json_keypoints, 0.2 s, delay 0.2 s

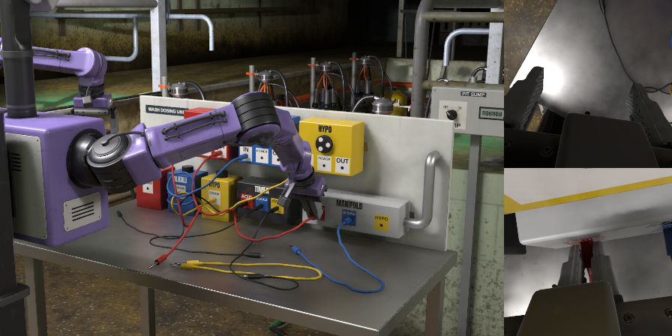R 648 -406 81, 56 0 -83, 0 -100 0, 13. L 449 171 259, 16 7 -98, 42 -91 0, 94. Base. Camera -1003 -1208 610, 84 50 -22, 52 -86 0
{"right": {"points": [581.4, -405.9, 181.1, 648.1, -389.7, 81.3, 648.2, -422.3, 81.4]}, "left": {"points": [430.1, 162.5, 376.9, 473.0, 119.5, 258.9, 425.6, 222.8, 258.7]}, "base": [0.0, 0.0, 0.000]}

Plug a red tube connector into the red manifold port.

{"right": {"points": [575.6, -406.6, 179.3, 644.5, -396.7, 81.0, 644.4, -416.7, 81.0]}, "left": {"points": [435.5, 162.3, 374.8, 477.8, 119.2, 256.5, 430.3, 222.8, 256.6]}, "base": [0.5, 0.0, 0.003]}
